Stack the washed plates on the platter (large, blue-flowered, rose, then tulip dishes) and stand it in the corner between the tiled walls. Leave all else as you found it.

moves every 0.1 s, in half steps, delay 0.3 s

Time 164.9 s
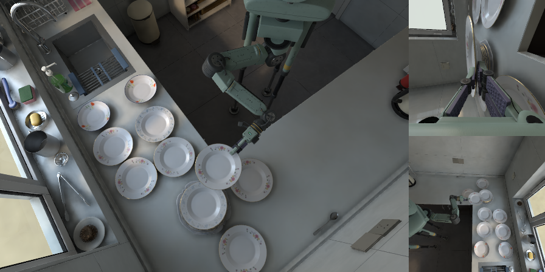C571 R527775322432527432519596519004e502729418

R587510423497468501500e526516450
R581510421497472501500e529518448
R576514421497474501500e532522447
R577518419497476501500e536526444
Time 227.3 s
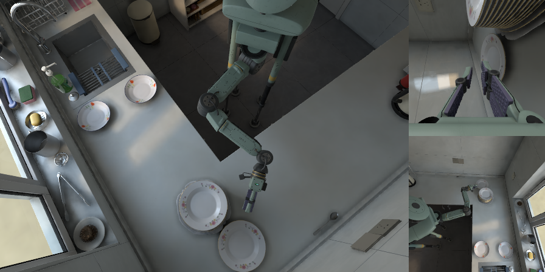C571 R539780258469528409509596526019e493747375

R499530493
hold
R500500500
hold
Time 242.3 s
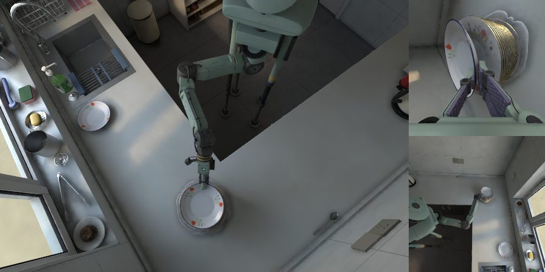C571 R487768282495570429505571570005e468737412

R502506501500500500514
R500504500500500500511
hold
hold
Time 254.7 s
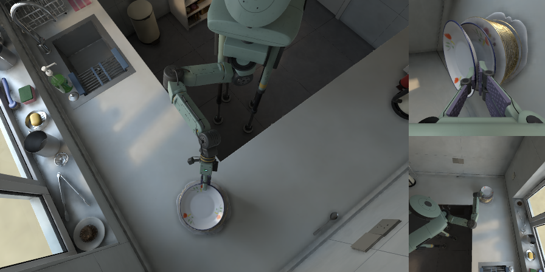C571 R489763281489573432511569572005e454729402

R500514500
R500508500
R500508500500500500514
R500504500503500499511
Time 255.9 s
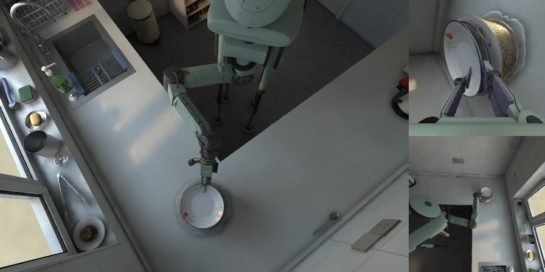C571 R489767282489574434512567573023e453731401

R504482530
R506474542
R506474554498500499496
R501492564493498501500
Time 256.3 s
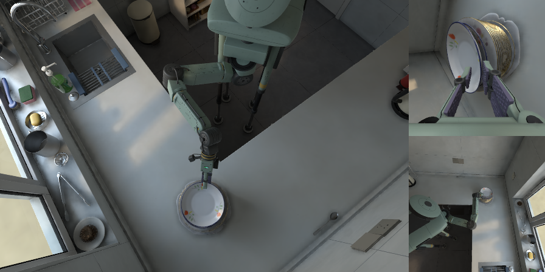C571 R490763287489574434511567573023e453728406

R491522566486496501500e480534585
R483550548477494501500e478560589
R480566528471492502500
R482572513469490503500
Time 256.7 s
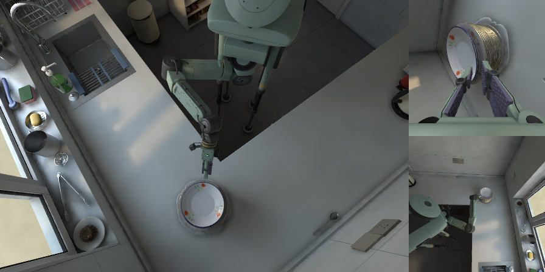C571 R490762299489570429510571569019e450731419

R484570507467490502500
R488570505467490502500
R491568504469490503500
R494576503469490503500
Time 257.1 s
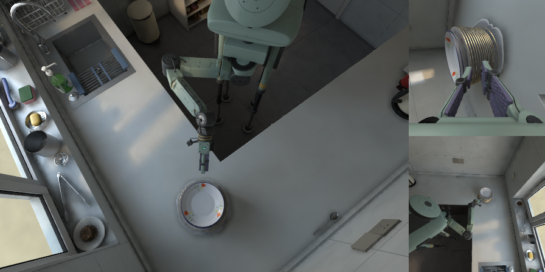C571 R486776303494552415505585552019e446752434

R495578502471492502500
R498568499481494501500
R500554500490498501500
R500528500
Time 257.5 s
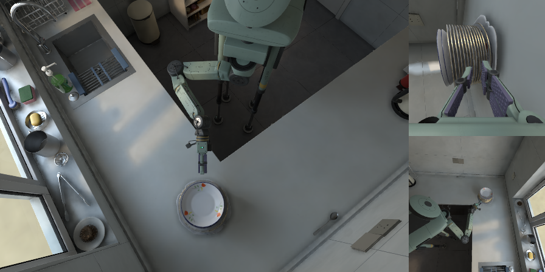C571 R484791304499532405501595532019e452781445

R499512502500500500500
hold
hold
hold
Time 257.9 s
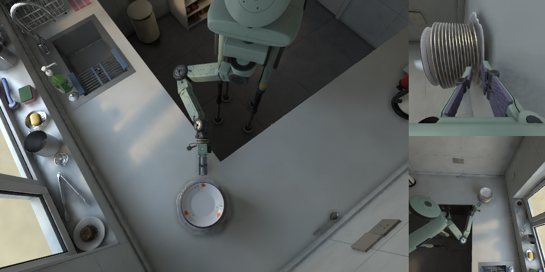C571 R485799304500527404500596527019e456790448

R498500499e486466497
Re474432493
Re472418489
Re476418486
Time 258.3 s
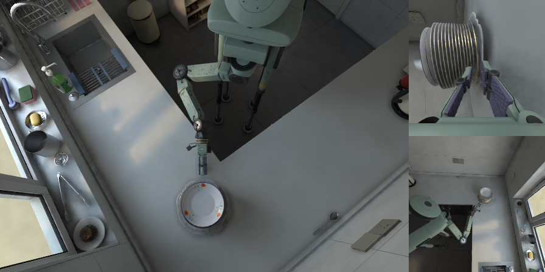C571 R484799304500528404500596528019e454788448

Re479420484
Re484422480
Re487424479
Re491426475
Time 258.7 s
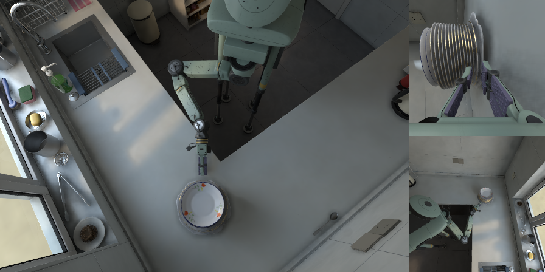C571 R484799304500528404500596528019e450775446

Re493424476
Re497420469
Re499436472
hold
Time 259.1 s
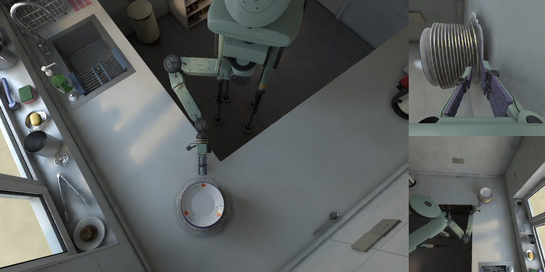C571 R484799304500528404500596528019e447755441

R500500500
hold
hold
R501504489
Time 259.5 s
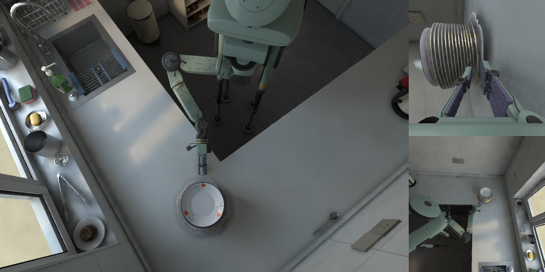C571 R484799304500528404500596528019e447747437

R504508481
R504510477
R504510477
R501506478
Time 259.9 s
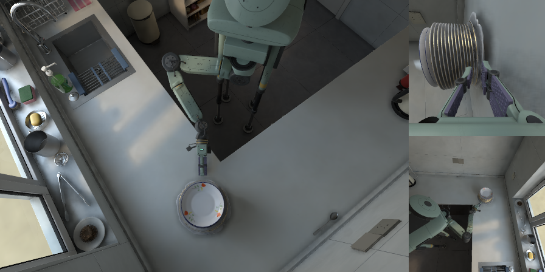C571 R485800302500528404500596528019e447748435

R499502477
R498498476
R500498475
R498500467
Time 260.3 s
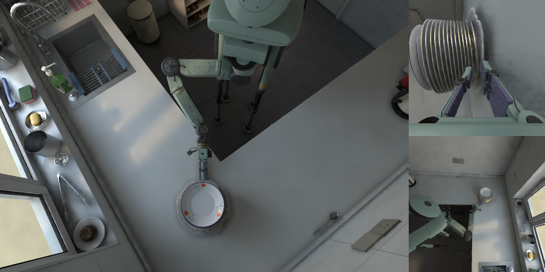C571 R485801297500528404500596528019e446749430

R497500460
R496500450e500510454
R497500448
R497500443
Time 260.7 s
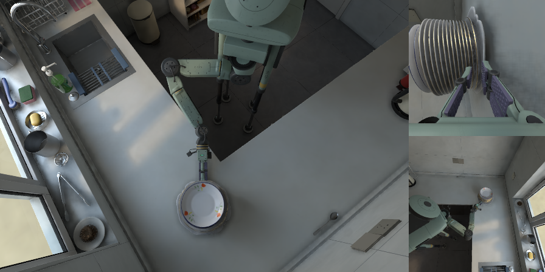C571 R485801295501530404500596530019e446748427

R497500439
R497500427
R497500420
R497500416
